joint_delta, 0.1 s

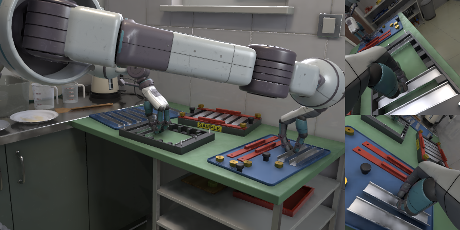R joints 105 42 -89 48 122 -76 -91, 856 -393 26, 0 -6 -100, 2 100 -6, 7, tips 21 44 153, 30 71 155, 6 72 154. L joints 100 50 -91 108 93 -47 -32, 637 80 26, 2 2 -100, -11 99 1, 0, tips 22 -49 153, 30 -66 154, 6 -67 154. Torso joints 434. Base. Camera -315 -944 477, 69 67 -27, 71 -71 2

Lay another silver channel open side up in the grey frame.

R500499500498500499499501t500500500i500500500m500500500 L498500500499500502498500t502484494i499510496m501505497 B500500500
